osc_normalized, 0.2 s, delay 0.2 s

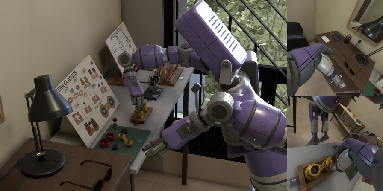R 483 -359 70, 0 1 -100, -49 87 1, 23, tips 15 28 124, 24 66 126, 6 66 125, -10 43 56. L 296 363 382, 48 -57 -67, -62 -76 20, 96, tips 15 12 123, 21 -106 124, 4 -106 125, -13 -107 122. Base. Camera 162 1536 1169, 14 -87 -48, -99 -14 -2

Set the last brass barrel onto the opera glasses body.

[0.000, 0.000, -0.007, 0.000, 0.000, 0.000, 0.82, 0.000, 0.000, 0.000, 0.000, 0.000, 0.000, 0.000, 0.000, 0.000, 0.000, 0.000, 0.000, 0.000, 0.000, 0.000, 0.000, 0.000, 0.000, -1.00, 0.000, 0.000, 0.000, 0.000, 0.000, 0.000, 0.000, 0.000, 0.000, 0.000, 0.000, 0.000, 0.000, 0.000, 0.000]
